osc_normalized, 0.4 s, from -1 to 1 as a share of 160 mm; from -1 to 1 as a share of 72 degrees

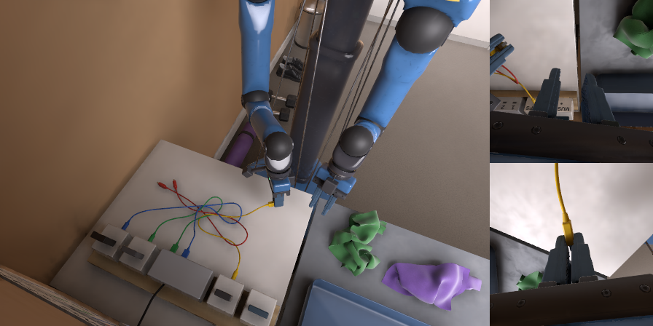R 405 69 841, 13 19 -97, -76 -61 -22, 9. L 394 187 909, 39 -4 -92, 12 99 1, 30. Base. Camera 841 174 1656, -51 -27 -82, -50 87 3

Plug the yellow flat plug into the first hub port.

[0.236, -0.113, 0.018, 0.140, 0.128, -0.294, 1.00, 0.000, 0.000, 0.000, 0.000, 0.000, 0.000, 0.37, 0.000, 0.000, 0.000]
